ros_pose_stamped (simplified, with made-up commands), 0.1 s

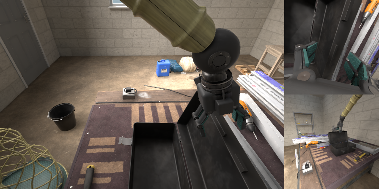R 621 -914 336, 23 -26 -94, 61 -71 35, 90. Camera 256 -936 654, 60 53 -59, 67 -74 1
pose: {position: {x: 0.6214, y: -0.9135, z: 0.3359}, orientation: {x: 0.922, y: 0.345, z: 0.063, w: 0.165}}
gripper: {position: 0.0904}

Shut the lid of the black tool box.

pose: {position: {x: 0.6376, y: -0.9252, z: 0.2989}, orientation: {x: 0.923, y: 0.345, z: 0.059, w: 0.162}}
